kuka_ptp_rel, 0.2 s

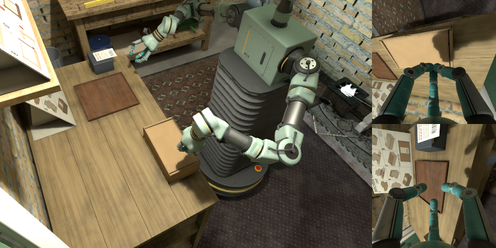R joints 8 69 -12 128 56 -82 -81, 492 -428 942, 74 -15 -66, -55 45 -71, 35, tips 0 -25 147, 22 13 147, -22 13 146. L joints 74 41 -61 94 122 -114 16, 548 203 973, 9 -26 -96, -31 91 -28, 0, tips 0 6 146, 6 -5 147, -7 -5 147. Torso joints 361. Base. Camera 878 656 1860, -35 -50 -79, -87 49 7

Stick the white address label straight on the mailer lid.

R: PTP_REL {A1 -15.21, A2 3.16, A3 10.41, A4 -5.14, A5 -8.49, A6 17.58, A7 -9.60}
L: PTP_REL {A1 0.09, A2 -0.02, A3 -0.02, A4 -0.08, A5 0.10, A6 -0.06, A7 0.00}
L: GRIP(0.3)
